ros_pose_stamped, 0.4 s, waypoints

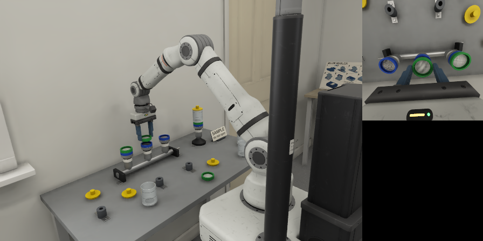R 659 102 156, 0 0 -100, -15 99 0, 54. Base. Camera -382 613 585, 78 -54 -30, -58 -81 -6
pose: {position: {x: 0.6587, y: 0.1023, z: 0.1560}, orientation: {x: 0.074, y: -0.997, z: 0.001, w: 0.003}}
gripper: {position: 0.0537}
base: {forward: 0.0000, left: 0.0000, turn_left: 0.000}

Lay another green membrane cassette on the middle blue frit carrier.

pose: {position: {x: 0.6591, y: 0.1023, z: 0.1534}, orientation: {x: 0.073, y: -0.997, z: 0.001, w: 0.002}}
gripper: {position: 0.0439}
